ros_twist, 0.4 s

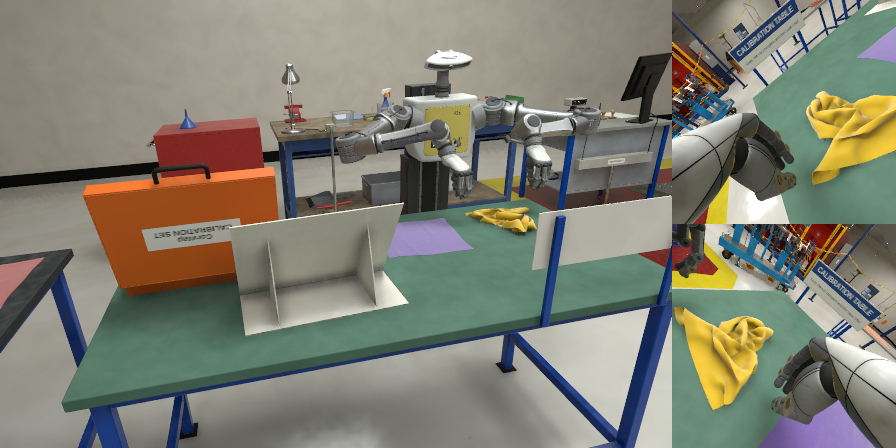R 567 -146 104, 0 0 -100, 96 29 0, 12, tips 16 36 134, 26 65 135, 7 65 136, -11 43 71. L 564 156 105, 0 0 -100, -100 6 0, 12, tips 16 -37 134, 25 -65 135, 7 -65 135, -11 -44 71. Base. Camera 1977 -888 630, -91 17 -38, 21 98 -5

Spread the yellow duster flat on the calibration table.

right_twist: {linear: {x: -0.032, y: 0.098, z: -0.071}, angular: {x: 0.01, y: 0.01, z: -0.41}}
right_gripper: {position: 0.040}
right_thumb: {thumb_x: -0.007, thumb_y: -0.034, thumb_z: 0.000}
right_index: {index_x: 0.000, index_y: 0.036, index_z: 0.001}
right_middle: {middle_x: 0.000, middle_y: 0.036, middle_z: 0.000}
right_ring: {ring_x: 0.000, ring_y: 0.000, ring_z: 0.000}
left_twist: {linear: {x: 0.009, y: -0.049, z: -0.069}, angular: {x: -0.02, y: 0.01, z: -0.11}}
left_gripper: {position: 0.041}
left_thumb: {thumb_x: -0.005, thumb_y: 0.035, thumb_z: 0.000}
left_index: {index_x: 0.000, index_y: -0.035, index_z: 0.000}
left_middle: {middle_x: 0.000, middle_y: -0.035, middle_z: 0.000}
left_ring: {ring_x: 0.000, ring_y: 0.000, ring_z: 0.000}
cmd_vel: {linear: {x: 0.000, y: 0.000}, angular: {z: 0.000}}
